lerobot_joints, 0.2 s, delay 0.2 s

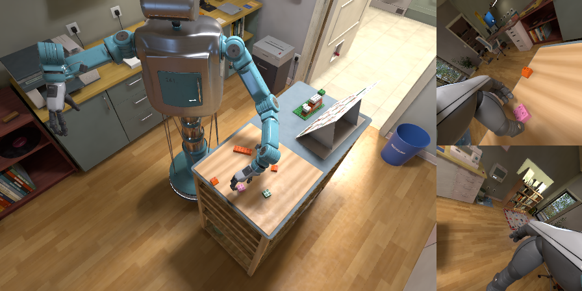R joints 79 55 -36 109 67 -105 38, 476 -318 442, 0 0 -100, 100 0 0, 96, tips 15 -12 123, 21 106 124, 4 106 125. L joints 26 36 -14 78 71 -75 -61, 475 312 60, 0 0 -100, -47 88 0, 52, tips 15 -13 124, 24 -81 126, 6 -80 125. Torso joints 431. Base. Camera 1047 257 1099, -60 -5 -80, -8 100 -1
{"right_j1.pos": 78.6, "right_j2.pos": 55.0, "right_j3.pos": -36.4, "right_j4.pos": 108.9, "right_j5.pos": 66.8, "right_j6.pos": -105.3, "right_j7.pos": 37.7, "right_grip.pos": 100, "right_thumb_x.pos": 15.0, "right_thumb_y.pos": -11.9, "right_thumb_z.pos": 123.1, "right_index_x.pos": 21.2, "right_index_y.pos": 105.6, "right_index_z.pos": 124.3, "right_middle_x.pos": 4.0, "right_middle_y.pos": 106.2, "right_middle_z.pos": 125.3, "left_j1.pos": 25.6, "left_j2.pos": 36.3, "left_j3.pos": -14.3, "left_j4.pos": 78.2, "left_j5.pos": 70.5, "left_j6.pos": -75.3, "left_j7.pos": -60.5, "left_grip.pos": 55, "left_thumb_x.pos": 14.6, "left_thumb_y.pos": -13.0, "left_thumb_z.pos": 124.4, "left_index_x.pos": 24.1, "left_index_y.pos": -80.5, "left_index_z.pos": 125.7, "left_middle_x.pos": 5.9, "left_middle_y.pos": -80.4, "left_middle_z.pos": 125.0, "t1.pos": 431.2, "forward.pos": 0.0, "left.pos": 0.0, "turn_left.pos": 0.0}

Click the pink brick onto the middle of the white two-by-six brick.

{"right_j1.pos": 78.6, "right_j2.pos": 55.0, "right_j3.pos": -36.4, "right_j4.pos": 108.9, "right_j5.pos": 66.8, "right_j6.pos": -105.3, "right_j7.pos": 37.7, "right_grip.pos": 100, "right_thumb_x.pos": 15.0, "right_thumb_y.pos": -11.9, "right_thumb_z.pos": 123.1, "right_index_x.pos": 21.2, "right_index_y.pos": 105.6, "right_index_z.pos": 124.3, "right_middle_x.pos": 4.0, "right_middle_y.pos": 106.1, "right_middle_z.pos": 125.3, "left_j1.pos": 25.5, "left_j2.pos": 35.8, "left_j3.pos": -14.5, "left_j4.pos": 76.8, "left_j5.pos": 70.4, "left_j6.pos": -74.6, "left_j7.pos": -61.7, "left_grip.pos": 47, "left_thumb_x.pos": 15.6, "left_thumb_y.pos": -19.0, "left_thumb_z.pos": 124.4, "left_index_x.pos": 24.1, "left_index_y.pos": -75.5, "left_index_z.pos": 125.7, "left_middle_x.pos": 5.9, "left_middle_y.pos": -75.4, "left_middle_z.pos": 125.0, "t1.pos": 431.2, "forward.pos": 0.1, "left.pos": -0.1, "turn_left.pos": 0.0}
